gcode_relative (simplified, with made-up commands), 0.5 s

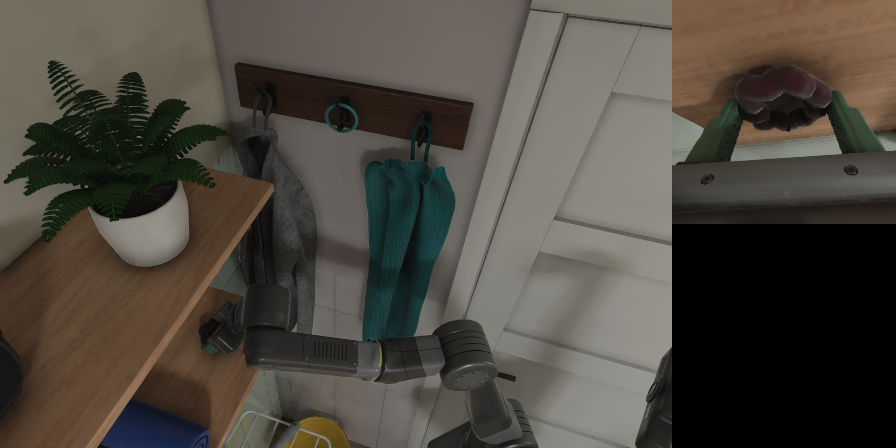R 402 563 1442, 49 37 -79, -61 80 0, 68. Camera -175 576 2275, 64 -31 -70, -43 -90 0

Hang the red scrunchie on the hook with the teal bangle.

G91 G1 X-24.3 Y-19.7 Z36.8 A0.0 B0.0 C0.0 S67.6
